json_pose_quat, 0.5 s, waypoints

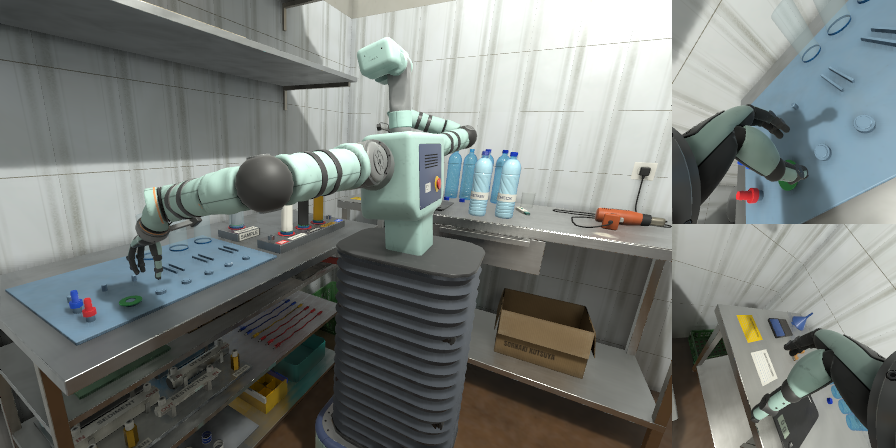R 269 -505 314, 0 0 -100, 50 -87 1, 81, tips 13 -10 103, 18 89 104, 3 90 105. L 432 543 70, 0 0 -100, -99 -11 0, 52, tips 12 -7 105, 20 -72 105, 6 -72 105. Base. Camera -303 924 393, 49 -83 -26, -86 -52 3
{"right": {"position": [0.269, -0.505, 0.314], "rotation": [0.003, 0.966, 0.259, 0.002], "gripper": 0.081, "thumb": [0.013, -0.010, 0.103], "index": [0.018, 0.089, 0.104], "middle": [0.003, 0.090, 0.105]}, "left": {"position": [0.432, 0.543, 0.070], "rotation": [0.001, 0.745, -0.667, 0.002], "gripper": 0.052, "thumb": [0.012, -0.007, 0.105], "index": [0.020, -0.072, 0.105], "middle": [0.006, -0.072, 0.105]}, "base": [0.000, 0.000, 0.000]}

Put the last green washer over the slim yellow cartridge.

{"right": {"rotation": [0.001, 0.965, 0.261, 0.002]}, "left": {"position": [0.428, 0.592, 0.042], "rotation": [-0.001, 0.762, -0.647, -0.001], "thumb": [0.012, -0.008, 0.105]}, "base": [0.000, 0.000, 0.001]}
